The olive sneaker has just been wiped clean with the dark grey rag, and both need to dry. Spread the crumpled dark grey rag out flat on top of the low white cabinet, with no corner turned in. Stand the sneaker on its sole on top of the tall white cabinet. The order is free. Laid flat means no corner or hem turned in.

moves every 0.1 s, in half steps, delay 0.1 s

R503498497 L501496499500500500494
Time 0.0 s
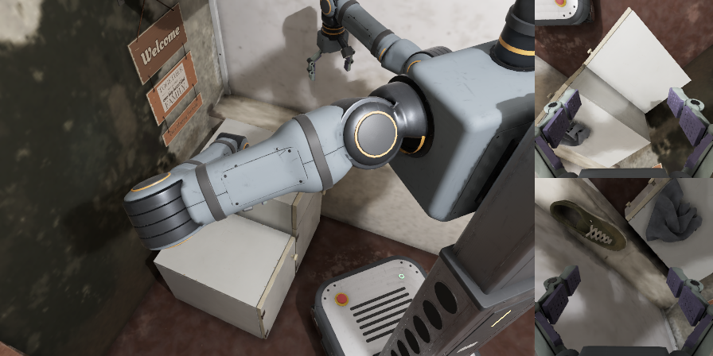C551 R540687502500600500406500466106e587638436 L474712396500600500406500466106e461613327

R510496498502496504500 L502490510501496501500
R523490499502492510500 L504482531504490501500
R535486500502486515500 L509472552506484503491
R551480501504482520500 L515462579509476502500
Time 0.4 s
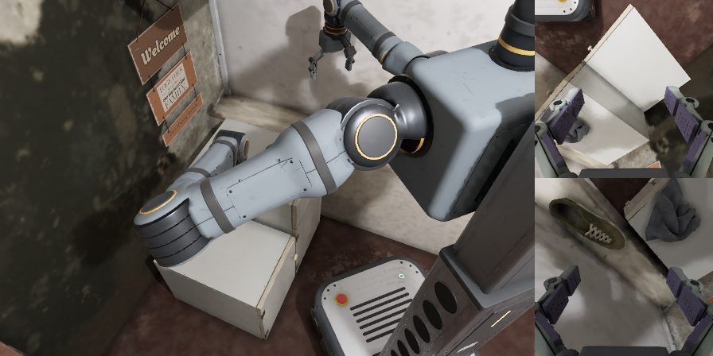C551 R541686502497600501407498463106e588640435 L474710399500600501407500463099e463619324

R564478502508476524497 L518452601513470504489
R572476501514472526500 L523444619516464504500
R575474501519470526500 L524440628517462502489
R575472501524470525500 L527440631520462502500
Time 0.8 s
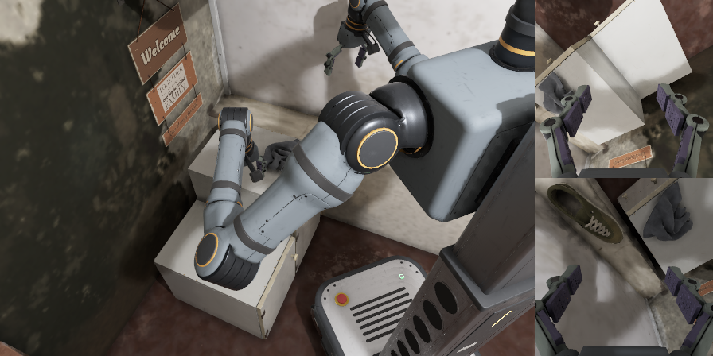C551 R551683502483598505414487451103e594650431 L476703415498600508415503448083e478649327

R577472503525470523500 L527440631521462501490
R578472501525470523500 L534440629524462500500
R581472504525470523496 L536440629525462499491
R582472502525470523500 L543442627524464500500
